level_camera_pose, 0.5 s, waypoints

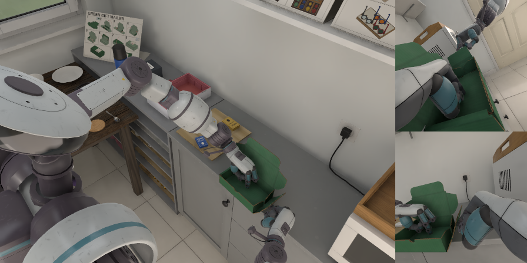R 270 1084 688, -16 61 78, 84 -33 43, 0, tips 30 54 100, 26 60 154, 8 55 93. L 203 1139 853, 25 94 -22, -71 33 62, 0, tips 29 -54 100, 26 -60 154, 9 -55 93. Base. Camera 1958, -1 69 72, 100 1 0
R568771422484561578584467543000t500500500i500500500m500500500 L551785463525594478429533562000t500500500i500500500m500500500 B500500500

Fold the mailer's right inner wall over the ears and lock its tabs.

R567767428469570564581484556000t501500500i499501501 L550788463524595479429532563000i501505498m500500501
